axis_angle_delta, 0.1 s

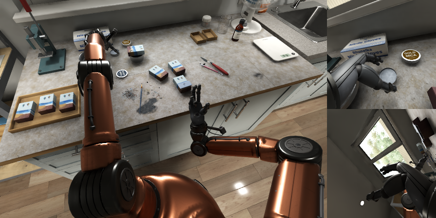R 411 70 158, -1 0 100, 73 69 0, 71, tips 12 -2 105, 20 81 105, 5 81 106, -9 33 55. L 621 661 38, 52 -16 -84, -31 -95 -1, 73, tips 12 3 104, 20 -81 105, 3 -85 106, -8 -33 55. Camera 45 33 568, 51 26 -82, 46 -89 0

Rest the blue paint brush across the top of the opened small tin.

right position: 0.0 0.0 0.0; thumb: 0.0 0.0 0.0; index: 0.0 0.0 0.0; middle: 0.0 0.0 0.0; ring: 0.0 0.1 -0.1
left position: 0.0 0.0 1.4; rotation: -0.93 0.37 -0.04 0.1; gripper: 7.2; thumb: 0.0 0.0 0.0; index: 0.0 0.0 0.0; middle: 0.2 0.3 0.0; ring: 0.0 0.0 0.0
